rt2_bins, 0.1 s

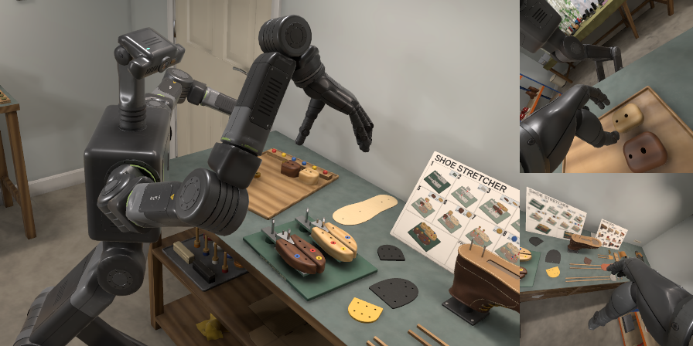R 421 -305 579, 0 0 -100, 100 0 0, 96, tips 15 -12 123, 21 106 124, 4 106 125, -13 107 122, -28 104 102. L 252 485 68, -3 -3 -100, 69 72 -4, 55, tips 15 -12 125, 24 -82 125, 7 -82 125, -10 -40 66, -21 -39 59. Base. Camera 212 -1266 1022, 7 88 -47, 100 -5 6

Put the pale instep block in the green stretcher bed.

0 128 128 128 128 128 128 0 128 128 128 128 128 128 128 128 128 128 128 128 128 128 128 125 131 123 128 128 128 135 128 122 127 128 130 128 128 130 128 128 128 126 128 128 127 128 128 128
